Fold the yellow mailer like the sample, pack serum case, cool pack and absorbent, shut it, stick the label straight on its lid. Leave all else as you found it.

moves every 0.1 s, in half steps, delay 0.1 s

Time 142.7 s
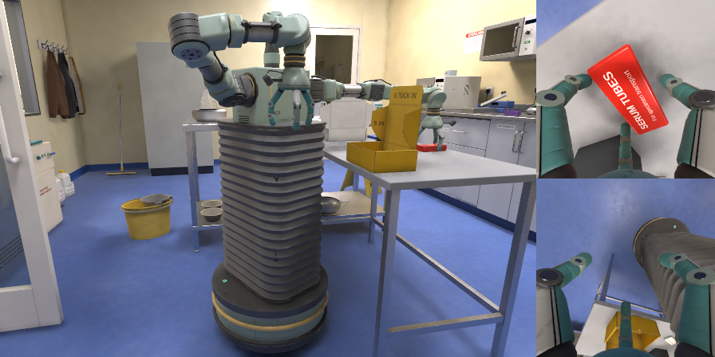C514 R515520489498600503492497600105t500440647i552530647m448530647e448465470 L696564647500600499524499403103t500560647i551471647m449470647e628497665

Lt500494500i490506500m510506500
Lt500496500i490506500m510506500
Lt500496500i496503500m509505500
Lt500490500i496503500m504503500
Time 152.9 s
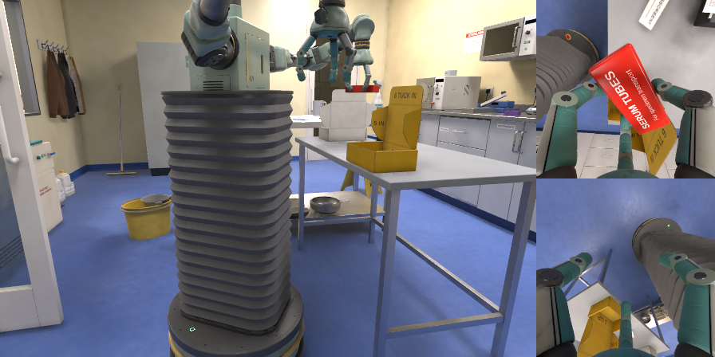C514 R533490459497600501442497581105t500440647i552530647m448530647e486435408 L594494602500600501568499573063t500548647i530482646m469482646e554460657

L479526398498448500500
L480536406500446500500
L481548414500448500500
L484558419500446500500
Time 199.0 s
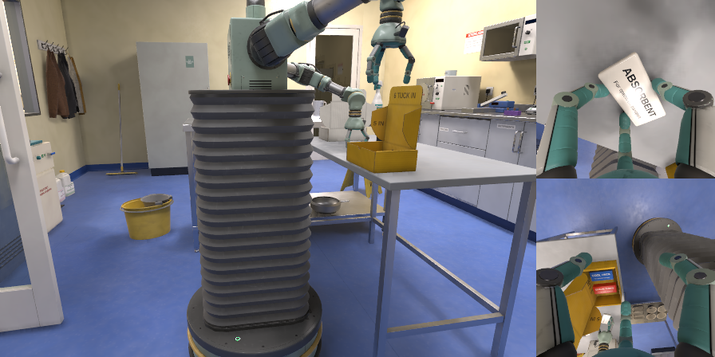C514 R584490503496600500410497543105t500440647i552530647m448530647e566435436 L604565654500600500597500474062t500549647i529482646m471482645e541476669

L498420498500498500500
L489410494500494500500e490446512
L469408478500484500500
L443406458500470500500
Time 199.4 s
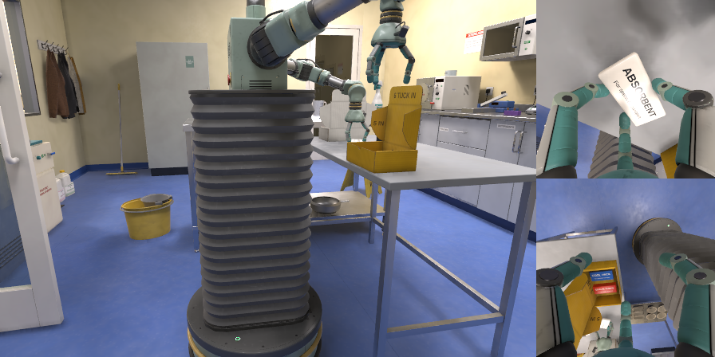C514 R584490503496600500410497543105t500440647i552530647m448530647e566435436 L603554653501600500597499475062t500549647i529482646m471482645e539471671

L423410441500460500500
L409414429500452500500
L408422423500448500500
L411428416500446502500
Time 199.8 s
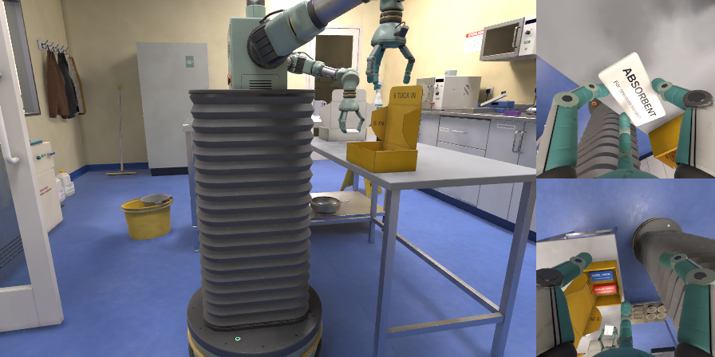C514 R584490503496600500410497543105t500440647i552530647m448530647e566435436 L592541645501600500600499495062t500549647i529482646m471482645e532463676

L420438407498444502500
L429448399498444502500
L441460389500446500500
L452470382500446500500
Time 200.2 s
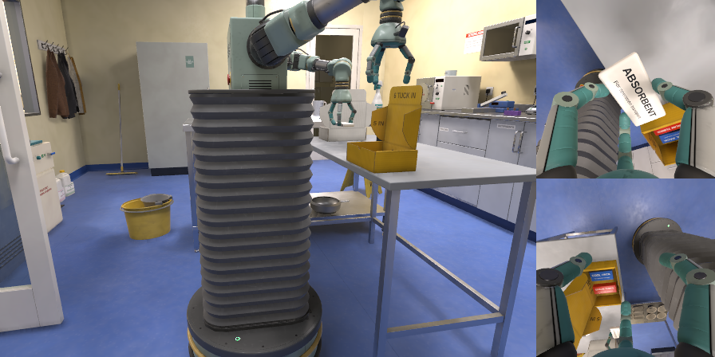C514 R584490503496600500410497543105t500440647i552530647m448530647e566435436 L580531631501600500597499524062t500549647i529482646m471482645e529459678

L463480372500446500500
L472488367498444500500e584502439
L475492360498444502500e594510427
L479496358498444502500e599514417
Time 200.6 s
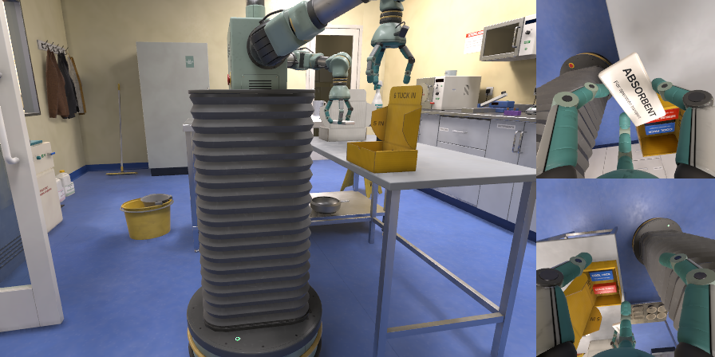C514 R584490503496600500410497543105t500440647i552530647m448530647e566435436 L575529612501600501586499550062t500549647i529482646m471482645e537459672

L479496358498446500500
L481498359500446500500
L481498359500446500500
L484498361500444500500
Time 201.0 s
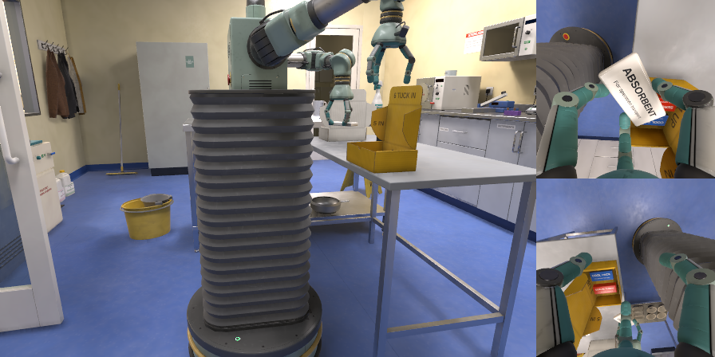C514 R584490503496600500410497543105t500440647i552530647m448530647e566435436 L572528590500600501569499573062t500549647i529482646m471482645e552461659

L488498364498444500500
L495498371498444500500
L507498384498446500500
L521498396500446500500
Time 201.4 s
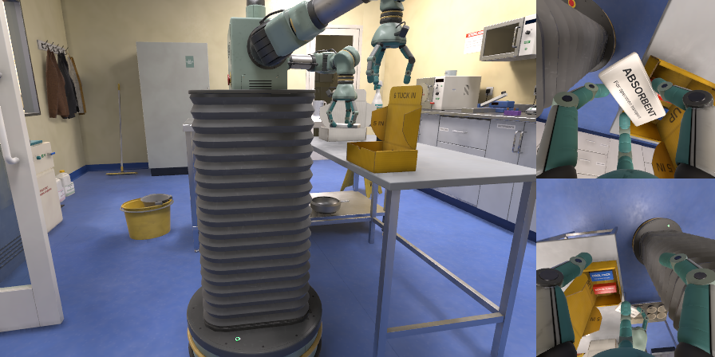C514 R584490503496600500410497543105t500440647i552530647m448530647e566435436 L571528570500600501545500589062t500549647i529482646m471482645e565466641

L535498410500446498500
L549498422500446498500
L561498434498446498500
L571498445498446500500
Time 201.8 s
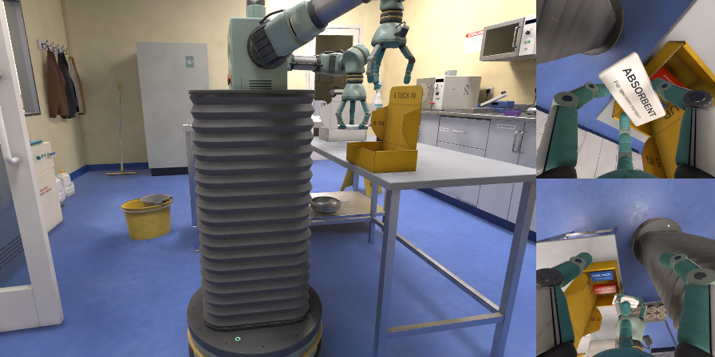C514 R584490503496600500410497543105t500440647i552530647m448530647e566435436 L577528555500600501518499598062t500549647i529482646m471482645e571469626

L578496450498446500500
L576496456500448498500
L556496470500462498500
L532498483
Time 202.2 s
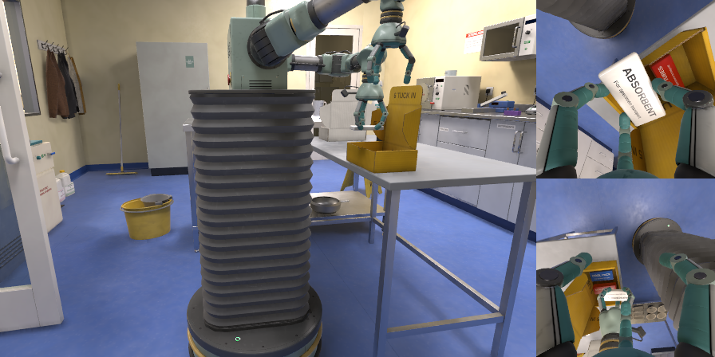C514 R584490503496600500410497543105t500440647i552530647m448530647e566435436 L588528547499600500490500599062t500549647i529482646m471482645e573470617

hold
hold
hold
hold
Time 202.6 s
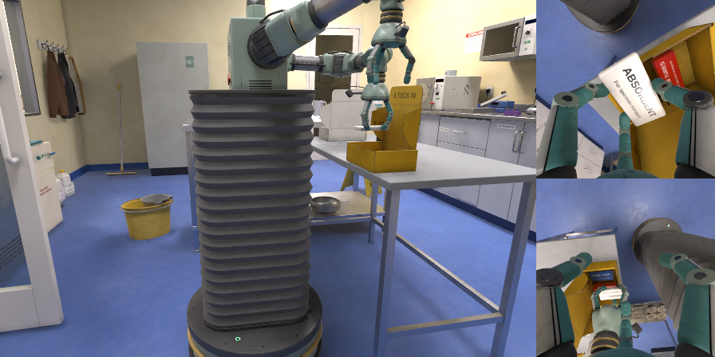C514 R584490503496600500410497543105t500440647i552530647m448530647e566435436 L591528546500600500483500599062t500549647i529482646m471482645e574470614

hold
hold
L496498503
L497498505
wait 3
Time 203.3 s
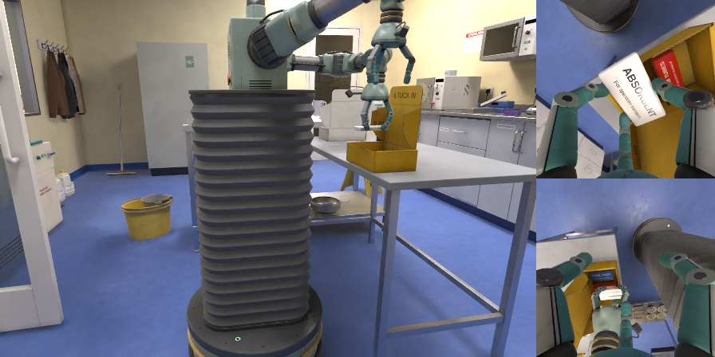C514 R584490503496600500410497543105t500440647i552530647m448530647e566435436 L591529546500600500483500599062t500549647i529482646m471482645e574471614

hold
L523510507
L550526511
L573540516
L581548516
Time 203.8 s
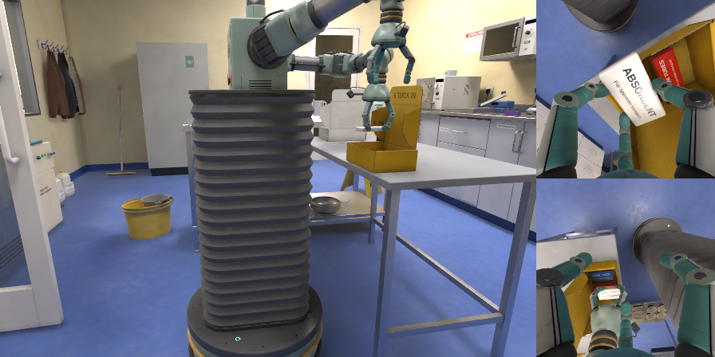C514 R584490503496600500410497543105t500440647i552530647m448530647e566435436 L594530547500600500483500599062t500549647i529482646m471482645e574471614

L573560514
L556572512
L534586509
L519590505
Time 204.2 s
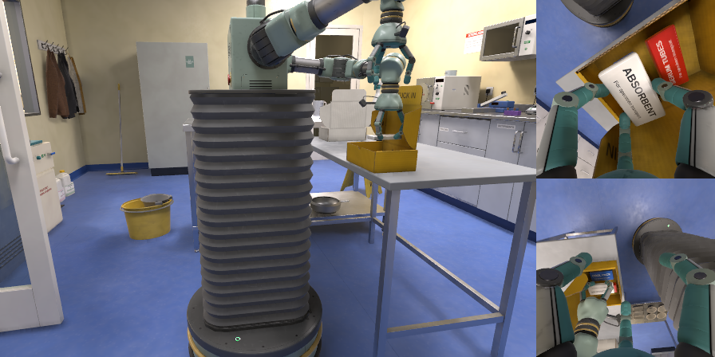C514 R584490503496600500410497543105t500440647i552530647m448530647e566435436 L606539549499600500483500599062t500549647i529482646m471482645e574476611

L507586503
L502574502
L498560502
L498548502
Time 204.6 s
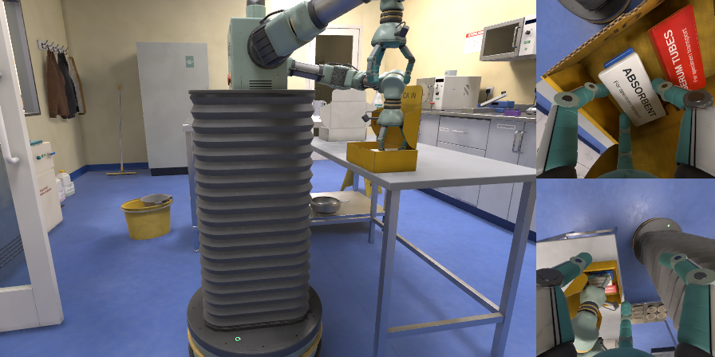C514 R584490503496600500410497543105t500440647i552530647m448530647e566435436 L608552549499600500483500599062t500549647i529482646m471482645e573484609

L496532503
hold
hold
L498498502500498500500
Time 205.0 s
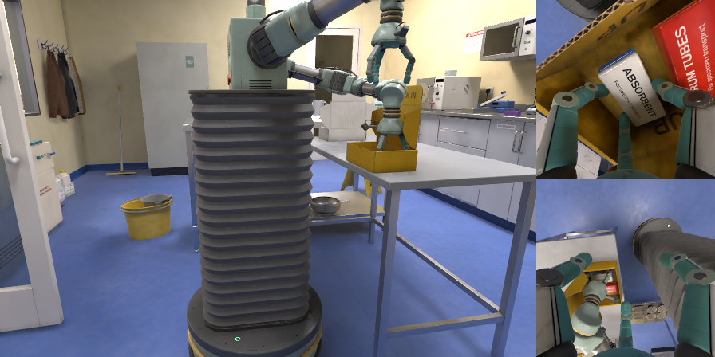C514 R584490503496600500410497543105t500440647i552530647m448530647e566435436 L608559549500600500484500599062t500549647i529482646m471482645e572488608

hold
hold
Lt500490498i499504499m500504500
Lt500497500i500502500m500502500
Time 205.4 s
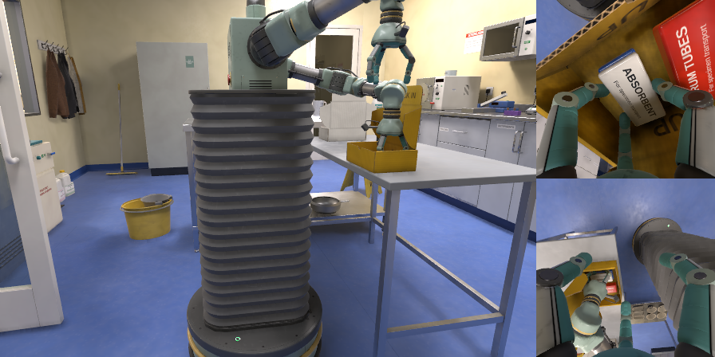C514 R584490503496600500410497543105t500440647i552530647m448530647e566435436 L609559549500600500483500599062t500549647i529482646m471482645e572488608

L496498501t500501500i501500500m499500500
Lt500502500i503499500m498499500
Lt500503500i504499500m497498500
Lt500504500i505498500m496498500
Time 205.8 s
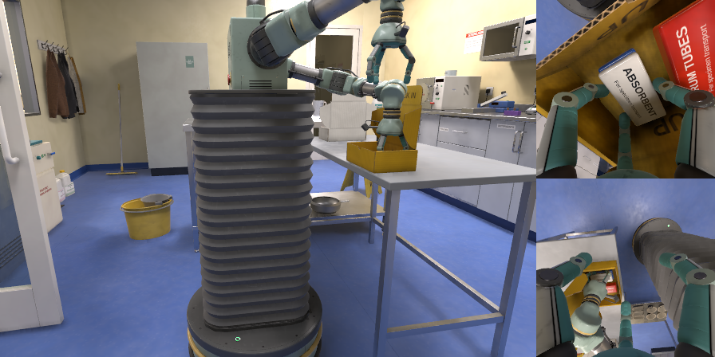C514 R584490503496600500410497543105t500440647i552530647m448530647e566435436 L609559549500600500483500598064t500551647i529481646m471481645e572488608

Lt500510500i516492501m484492501
Lt500507500m485493501
Lt500502500
Lt500496500i505498500m494498500
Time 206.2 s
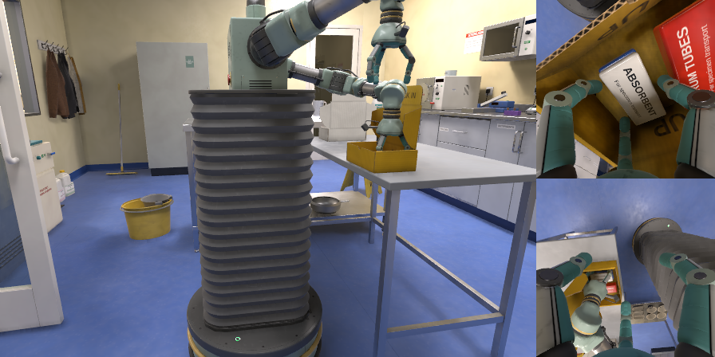C514 R584490503496600500410497543105t500440647i552530647m448530647e566435436 L608559549500600500483500598088t500559647i542475647m459475647e572489608

Lt500495500
hold
L498492502i501500500
L498470502
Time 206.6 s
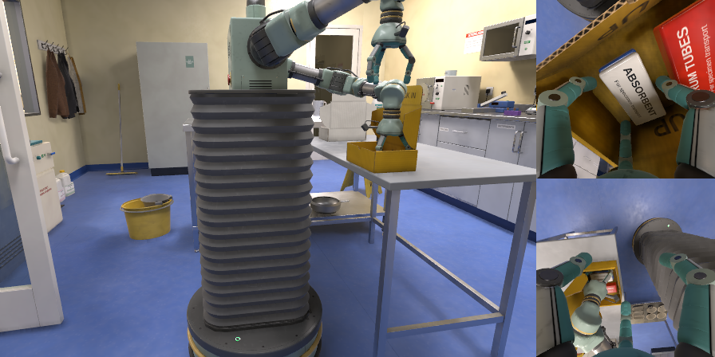C514 R584490503496600500410497543105t500440647i552530647m448530647e566435436 L608559549500600500483500598092t500555647i546473647m453473647e572489608

L498442502
L494408501
L486386500
L463380495
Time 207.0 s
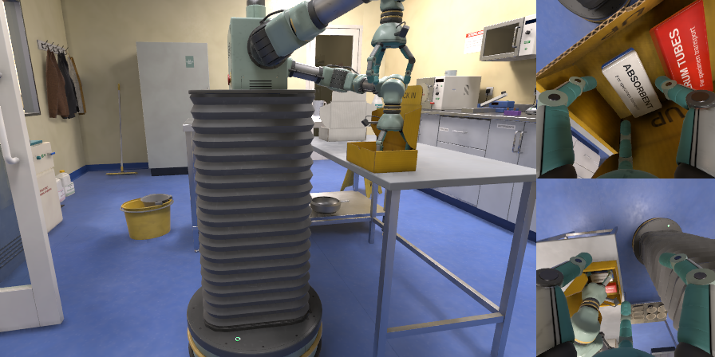C514 R584490503496600500410497543105t500440647i552530647m448530647e566435436 L608553549500600500483500598092t500555647i547473647m453473647e573485609

L434386490
L409400485
L399414485
L420440490
